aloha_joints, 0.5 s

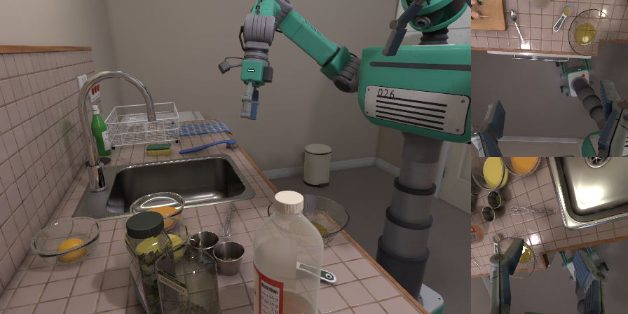R joints 137 27 50 100 -58 -58 100, 545 -158 1153, 25 15 -96, -67 -69 -28, 70. L joints 157 22 35 86 -30 -86 30, 485 252 1302, 0 0 -100, 0 -100 0, 116. Torso joints 359. Base. Camera 953 514 1327, -45 -82 -35, -87 49 -3
[2.737, 0.378, 0.603, 1.494, -0.529, -1.502, 0.522, 1.00, 2.386, 0.470, 0.881, 1.737, -1.008, -1.009, 1.744, 0.61, 0.359, 0.000, 0.000, 0.000]

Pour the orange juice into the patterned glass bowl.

[2.738, 0.378, 0.604, 1.492, -0.529, -1.505, 0.522, 1.00, 2.225, 0.379, 0.773, 1.511, -1.090, -0.805, 1.981, 0.46, 0.358, 0.000, 0.000, 0.000]
